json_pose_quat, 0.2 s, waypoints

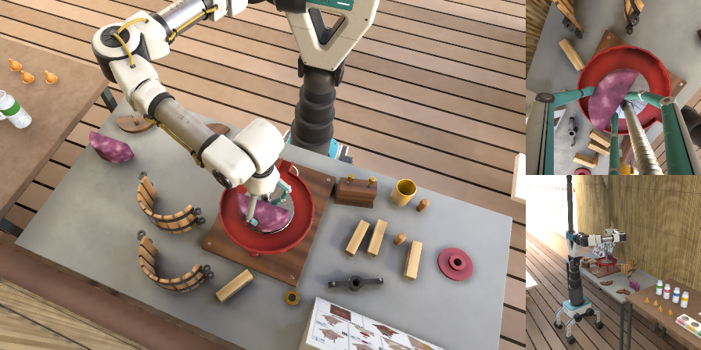R 488 -25 202, 0 0 -100, -100 5 0, 56, tips 0 -47 199, 23 16 198, -23 16 198. Base. Camera 855 126 1091, -45 -18 -88, -33 94 -2
{"arm": {"position": [0.488, -0.025, 0.202], "rotation": [0.003, 0.691, -0.723, -0.001], "gripper": 0.056, "thumb": [0.000, -0.047, 0.199], "index": [0.023, 0.016, 0.198], "middle": [-0.023, 0.016, 0.198]}, "base": [0.000, 0.000, 0.000]}

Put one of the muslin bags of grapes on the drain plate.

{"arm": {"position": [0.488, -0.025, 0.203], "rotation": [0.002, 0.696, -0.718, -0.002], "gripper": 0.041, "thumb": [0.000, -0.010, 0.191], "index": [0.014, -0.009, 0.191], "middle": [-0.012, -0.010, 0.191]}}
